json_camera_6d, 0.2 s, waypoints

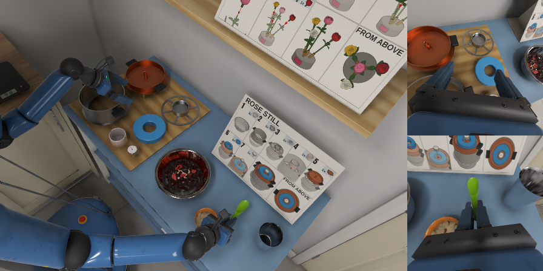R 93 294 991, 55 -8 83, 77 43 -47, 13. L -304 -172 1124, 61 22 76, 33 80 -50, 94. Base. Camera 1050, 6 -55 -83
{"right": {"position": [0.093, 0.294, 0.991], "rotation": [0.323, -0.898, -0.298, 0.772, 0.432, -0.466], "gripper": 0.013}, "left": {"position": [-0.304, -0.172, 1.124], "rotation": [0.722, -0.558, -0.409, 0.334, 0.799, -0.500], "gripper": 0.094}, "base": [0.000, 0.000, 0.000]}

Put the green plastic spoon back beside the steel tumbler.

{"right": {"position": [0.109, 0.312, 1.000], "rotation": [0.397, -0.837, -0.377, 0.746, 0.534, -0.399], "gripper": 0.000}, "left": {"position": [-0.304, -0.172, 1.124], "rotation": [0.722, -0.558, -0.409, 0.334, 0.799, -0.500], "gripper": 0.094}, "base": [0.000, 0.000, 0.000]}
